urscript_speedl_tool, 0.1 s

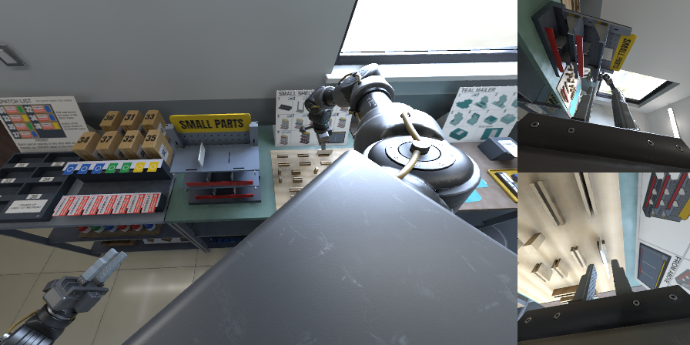R 334 700 648, 34 94 2, -4 -1 100, 26. L -378 518 85, 54 0 84, 0 -100 0, 30. Base. Head -41 56. Camera 794, 0 83 56, 100 0 0

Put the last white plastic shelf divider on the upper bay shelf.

speedl(in_tool([0.003, -0.002, 0.100, 0.00, 0.00, 0.00]), a=5) # right
rq_move(194) # right
speedl(in_tool([0.000, 0.000, 0.000, 0.00, 0.00, 0.00]), a=5) # left
rq_move(186) # left
set_base([0.000, 0.000, 0.00])
set_head([0.00, 0.00])
